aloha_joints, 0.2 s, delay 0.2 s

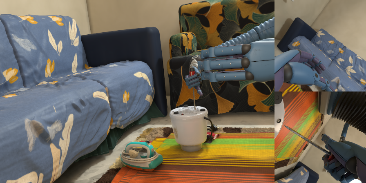R joints 69 58 -63 80 -32 65 -4, 778 -344 360, 61 72 -32, -77 63 -5, 0, tips 60 116 88, 22 36 58, 6 35 52, -12 34 47. L joints -22 39 29 141 -9 -14 140, 499 431 576, 76 -64 -8, -64 -76 -6, 50, tips 15 -9 144, 23 -74 142, 6 -74 142, -11 -75 137. Torso joints 24. Camera 434 1005 638, 38 -90 -19, -92 -36 -12
[-0.383, 0.678, 0.499, 2.457, -0.154, -0.245, 2.439, 0.43, 0.015, -0.009, 0.144, 0.023, -0.074, 0.142, 0.006, -0.074, 0.142, -0.011, -0.075, 0.137, 1.199, 1.012, -1.103, 1.390, -0.551, 1.142, -0.074, 0.00, 0.060, 0.116, 0.088, 0.022, 0.036, 0.058, 0.006, 0.035, 0.052, -0.012, 0.034, 0.047, 0.024]

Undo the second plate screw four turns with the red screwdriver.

[-0.383, 0.677, 0.497, 2.456, -0.154, -0.245, 2.438, 0.43, 0.015, -0.009, 0.144, 0.023, -0.074, 0.142, 0.006, -0.074, 0.142, -0.011, -0.075, 0.137, 1.000, 1.148, -0.987, 1.664, -0.364, 0.395, -0.031, 0.00, 0.060, 0.116, 0.088, 0.022, 0.039, 0.057, 0.005, 0.038, 0.053, -0.012, 0.036, 0.045, 0.024]
